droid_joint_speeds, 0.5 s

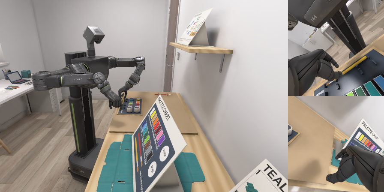R joints 126 86 -124 125 68 -62 45, 462 -341 139, 0 1 -100, 100 1 0, 35, tips 12 7 105, 13 71 105, 5 36 62, -8 33 55, -18 33 50. L joints 96 20 -106 104 130 -68 -86, 341 -18 70, 0 0 -100, 91 41 0, 5, tips 12 -26 105, 13 -53 106, 5 -36 62, -8 -34 55, -18 -33 50. Torso joints 690. Base. Camera 921 -1113 563, -32 88 -36, 94 35 3

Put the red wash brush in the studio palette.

[0.00, 0.00, 0.00, 0.00, 0.00, 0.00, 0.00, 0.57, 0.000, 0.000, 0.000, 0.000, 0.000, 0.000, 0.000, 0.000, 0.000, 0.000, 0.000, 0.000, 0.000, 0.000, 0.000, 0.04, 0.16, 0.00, 0.05, 0.01, 0.05, 0.11, 0.84, 0.000, 0.010, 0.000, -0.003, -0.010, 0.000, 0.000, 0.000, 0.000, 0.000, 0.000, 0.000, 0.000, 0.000, 0.000, 0.000, 0.000, 0.000, 0.000]
